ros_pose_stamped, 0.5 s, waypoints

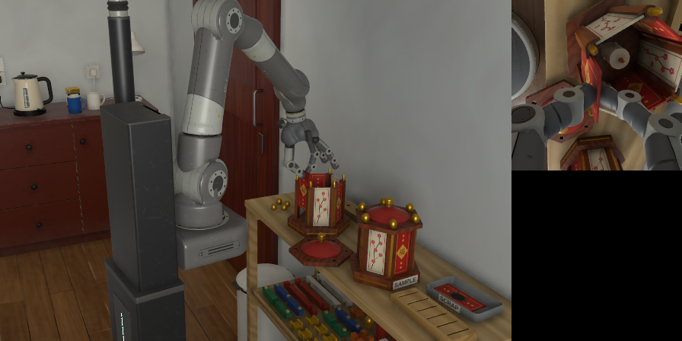R 503 161 204, 20 1 -98, 98 -5 20, 0, tips 0 -12 175, 30 97 176, 0 10 178, -30 95 176. Base. Camera -559 -1283 826, 49 81 -33, 85 -52 0
pose: {position: {x: 0.5030, y: 0.1612, z: 0.2038}, orientation: {x: 0.721, y: 0.686, z: 0.076, w: 0.066}}
gripper: {position: 0.0000}
thumb: {thumb_x: 0.0000, thumb_y: -0.0122, thumb_z: 0.1752}
index: {index_x: 0.0303, index_y: 0.0970, index_z: 0.1760}
middle: {middle_x: 0.0000, middle_y: 0.0095, middle_z: 0.1776}
ring: {ring_x: -0.0303, ring_y: 0.0947, ring_z: 0.1762}
base: {forward: 0.0000, left: 0.0000, turn_left: 0.000}

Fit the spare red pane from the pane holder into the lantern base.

pose: {position: {x: 0.5015, y: 0.1613, z: 0.1522}, orientation: {x: 0.716, y: 0.682, z: 0.111, w: 0.096}}
gripper: {position: 0.0003}
thumb: {thumb_x: 0.0000, thumb_y: -0.0061, thumb_z: 0.1729}
index: {index_x: 0.0303, index_y: 0.0968, index_z: 0.1761}
middle: {middle_x: 0.0000, middle_y: -0.0005, middle_z: 0.1733}
ring: {ring_x: -0.0303, ring_y: 0.0946, ring_z: 0.1763}
